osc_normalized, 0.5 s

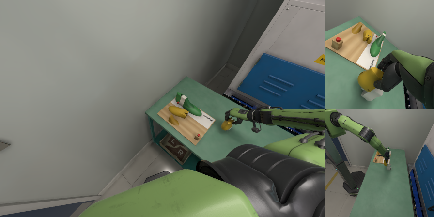R 319 -545 140, 3 -11 -99, 93 38 -1, 24, tips 14 27 124, 24 65 125, 5 67 125, -10 43 56. Base. Camera 118 -23 805, 53 -18 -83, -31 -95 0

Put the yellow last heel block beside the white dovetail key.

[-0.006, -0.014, -0.010, -0.012, -0.024, -0.030, 0.80, 0.000, 0.000, 0.000, 0.000, 0.000, 0.000, 0.000, 0.000, 0.000, 0.000, 0.000, 0.000, 0.000, 0.000, 0.000]
